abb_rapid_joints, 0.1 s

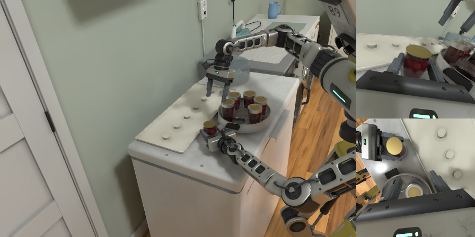R joints 114 81 -110 106 -80 75 -19, 431 -368 994, 24 22 -95, 68 -73 0, 73. L joints 48 -3 -78 65 -20 2 -114, 477 -261 897, 37 -93 -9, -93 -37 0, 59. Torso joints 402. Base. Camera 566 759 1619, 3 -84 -54, -99 3 -10
T_ROB_R: MoveAbsJ [113.9,81.2,-109.7,106.1,-79.5,75.1,-19.2], vmax, fine, tool0;
T_ROB_R: g_MoveTo 72.9;
T_ROB_L: MoveAbsJ [47.8,-3.2,-77.8,65.3,-19.8,2.3,-114.2], vmax, fine, tool0;
T_ROB_L: g_MoveTo 59.1;
Set_torso [402.3];
Set_base [0.0,0.0,0.0];

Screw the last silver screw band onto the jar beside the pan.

T_ROB_R: MoveAbsJ [113.1,83.8,-107.7,95.4,-76.2,85.8,-49.1], vmax, fine, tool0;
T_ROB_L: MoveAbsJ [47.9,-3.2,-77.9,65.3,-19.8,2.2,-114.1], vmax, fine, tool0;
T_ROB_L: g_MoveTo 47.0;
